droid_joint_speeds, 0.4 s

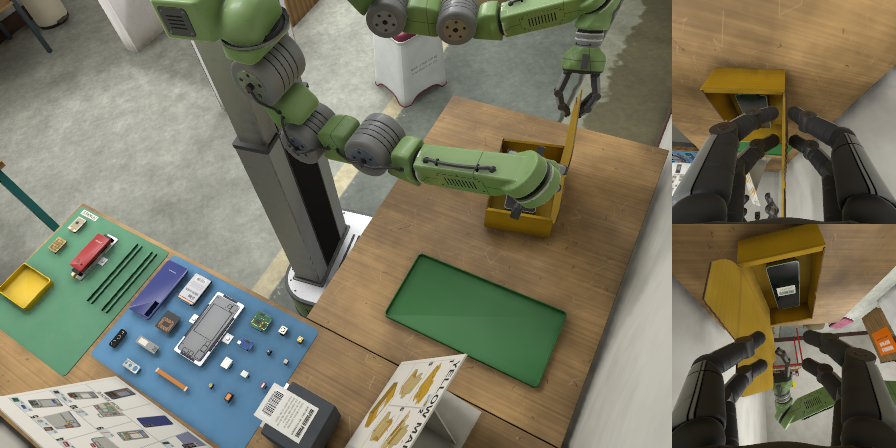R joints 11 23 67 16 102 -141 -115, 607 -124 245, -1 71 -71, -99 8 10, 41, tips 18 -28 147, 18 29 147, -18 29 147, -18 -29 146. L joints 8 37 32 37 82 -135 -126, 659 150 169, 3 -50 -87, 100 5 0, 9, tips 19 11 147, 18 -14 147, -18 -13 147, -18 14 147. Torso joints 761. Base. Camera 636 -896 1128, -35 48 -80, 91 37 -17

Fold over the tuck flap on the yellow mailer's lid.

[0.12, 0.73, -0.44, -0.47, 0.17, 0.18, 0.43, 0.79, 0.000, 0.008, 0.000, 0.000, -0.008, 0.000, 0.000, -0.008, 0.000, 0.000, 0.006, 0.000, 0.00, -0.04, 0.03, 0.02, 0.01, -0.01, 0.01, 1.00, -0.002, -0.010, 0.000, 0.000, 0.017, 0.000, 0.000, 0.010, 0.001, 0.000, -0.017, 0.000, 0.000, 0.000, 0.000, 0.000]
